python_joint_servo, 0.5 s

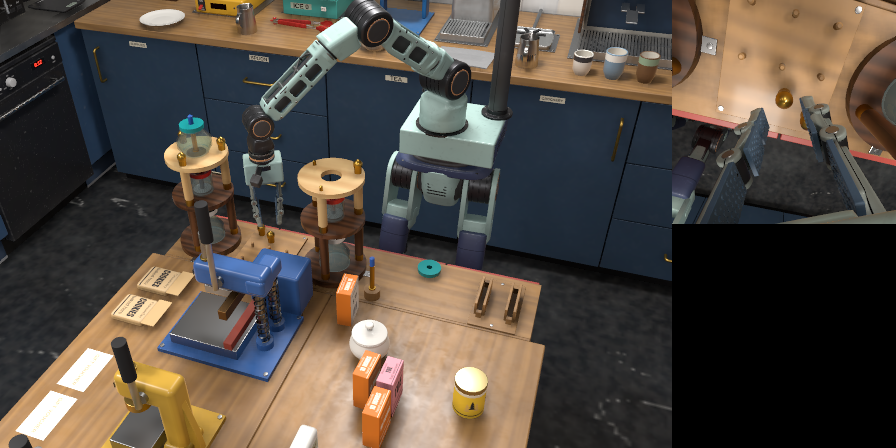R joints 27 46 -16 86 14 51 -78, 480 -342 89, 0 0 -100, 51 -86 0, 38. Torso joints 422. Base. Camera 1775 402 1172, -74 -31 -60, -37 93 -3
arm.servo_j([0.468, 0.795, -0.272, 1.496, 0.252, 0.889, -1.363])
arm.gripper.move(0.038)
torso.move(0.422)
base.move(0.000, 0.000, 0.000)

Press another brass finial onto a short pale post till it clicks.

arm.servo_j([0.474, 0.827, -0.261, 1.501, 0.258, 0.845, -1.367])
